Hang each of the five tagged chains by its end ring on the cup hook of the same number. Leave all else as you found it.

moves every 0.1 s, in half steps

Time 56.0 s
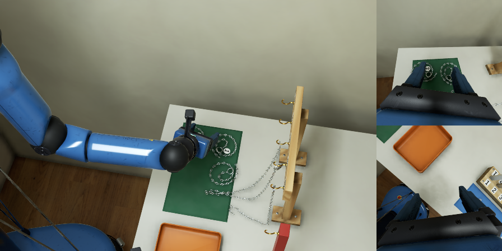C559 R456832339537592510565482426094e355787325 L499835452532565569591500458064e402786422

L472532520497480503500
L480522514496486502500
L488514508498492501500
L494508505500494500500
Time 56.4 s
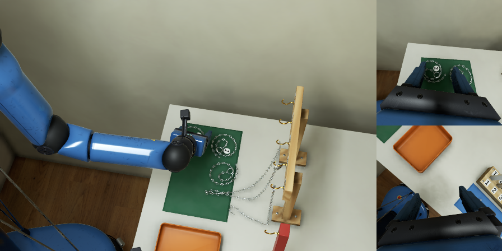C559 R457832339537592510565482426094e355787325 L494840455523567571595500469064e403786422

hold
L500502500
L500504500
hold
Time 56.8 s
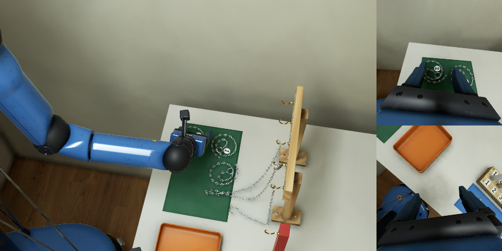C559 R457832339537592511565482426094e355787325 L494840455522566572596500471064e403786422

hold
L500500500
hold
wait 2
L501508502498500496497
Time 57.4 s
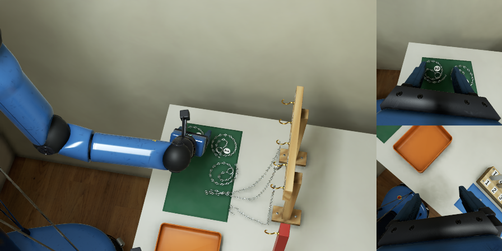C559 R457832339537592510565482426094e355787325 L494840455522566571596500470064e403786422

L502516504497500495500
L500518504497500493500
L502516504497500493500
L502518504497500493497
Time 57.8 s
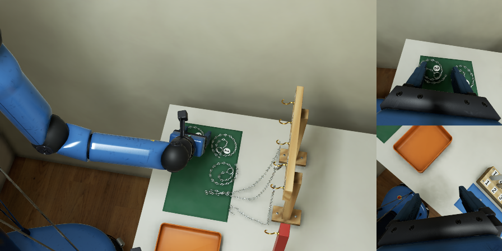C559 R456832339537592510565482426094e355787325 L494844456526567570595494471058e402786423

L503520503497500493500
L501522502497502495497
L501522502498500496500
L501524502499500498497
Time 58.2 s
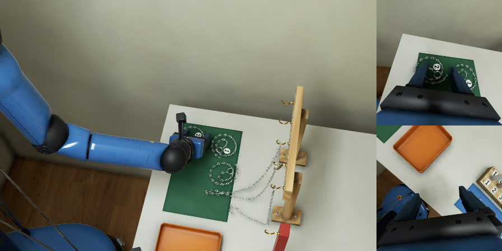C559 R456832339537592510565482426094e355787325 L495849457528567569595490471052e402786423

L501522502
L498514501500500500497
hold
L500506500499500498497
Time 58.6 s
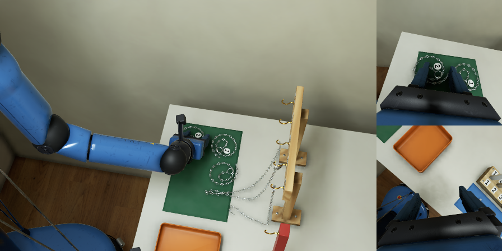C559 R456832339538592511565482426094e355787325 L494850457528567569595490471049e403786423

hold
L502506499497500499497
hold
L504506498499500498497
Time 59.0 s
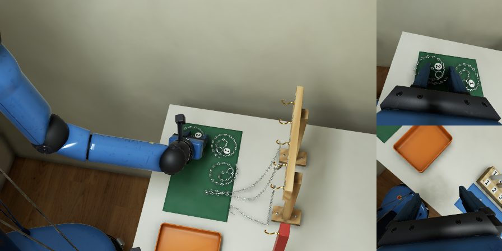C559 R456832339538592511565482426094e355787325 L494850457528567569595490471041e402786423

hold
L506506499497502499497
hold
L504506500499500498497
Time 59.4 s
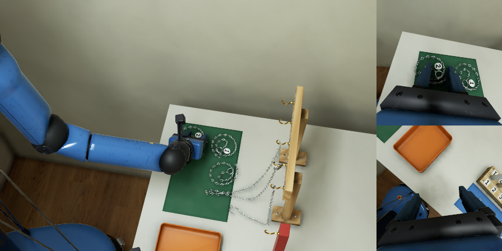C559 R456832339538592511565482426094e355787325 L494850457528567569595490470036e402786423

hold
L506504499499500498497
hold
L504504500499502498497
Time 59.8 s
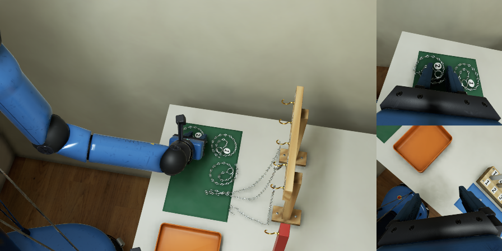C559 R456832339537592511565482426094e355787325 L495850457528567569595490471031e402786423

hold
L501504502500500500497
hold
L501504502499500498497
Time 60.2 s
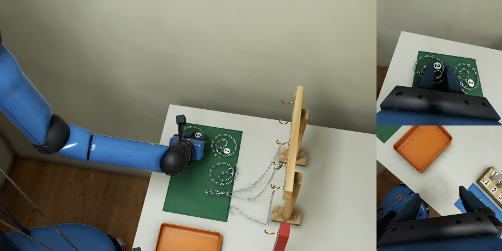C559 R456832339537592511565482426094e355787325 L495850457529567569595490471025e403786423

R500502500
L501504502500500500497
hold
L501504502500500500497
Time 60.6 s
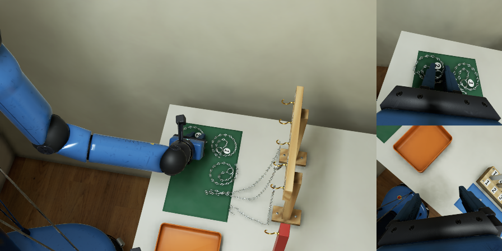C559 R456832339537592511565482426094e355787325 L495850457529567569595489471019e402786423

hold
L500504500500500500497
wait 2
L501490502501506506500
L503478501502510510500
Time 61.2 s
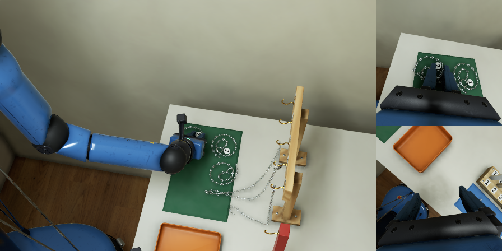C559 R456832339537592511565482426094e355787325 L495849457529567568594492468019e402786423

L502466499505512511500
L501458497507512510500
L505442497505514506500
L507424497505516502500
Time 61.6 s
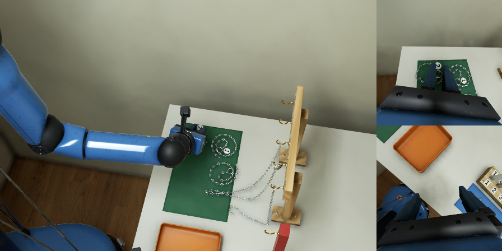C559 R456832339537592511565482426094e355787325 L496837456532566568591499458019e399786423

L507410497506516499500
L511402495505516497500
L512400497505516497500
L512400497505516497500
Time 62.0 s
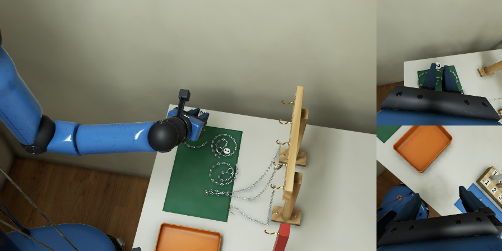C559 R456832339537592511565482426094e355787325 L498815455541563566585500447019e395787423

L511398495505518497500
L509398496505518496500
L510398498505516496500
L511400495505516496500
